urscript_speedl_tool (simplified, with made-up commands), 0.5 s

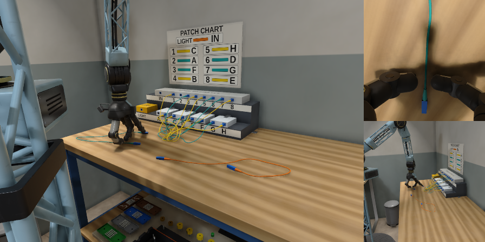R -256 336 882, -1 100 -3, 29 3 96, 17, tips 0 -21 158, 30 124 157, 0 19 160, -30 124 158. Base. Camera 347, -1 28 96, 100 4 0

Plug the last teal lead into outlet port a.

speedl(in_tool([-0.001, -0.014, 0.006, 0.00, 0.00, 0.00]), a=5)
rq_move(226)
set_thumb([0.000, 0.000, 0.000])
set_index([0.000, 0.000, 0.000])
set_middle([0.000, 0.000, 0.000])
set_ring([0.000, -0.001, 0.001])
set_base([0.000, 0.000, 0.000])
